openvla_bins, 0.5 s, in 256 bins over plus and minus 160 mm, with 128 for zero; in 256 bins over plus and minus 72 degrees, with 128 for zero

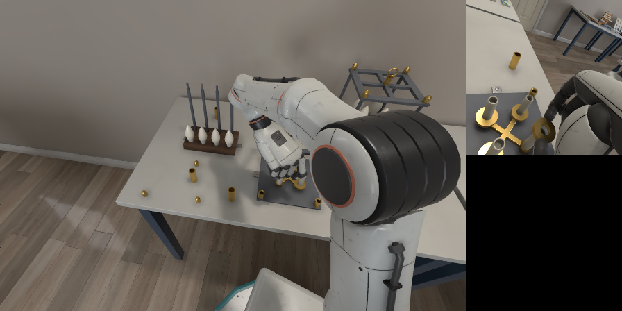R 167 52 708, 11 62 78, 64 55 -53, 20, tips 23 38 154, 24 94 156, 9 64 89, -14 60 80, -31 60 72. Base. Head 27 49. Camera 1487, 0 -65 -76

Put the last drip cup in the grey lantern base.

128 140 142 128 128 128 10 128 128 128 128 128 128 128 128 128 128 128 128 128 128 128 128 128 128 128 128
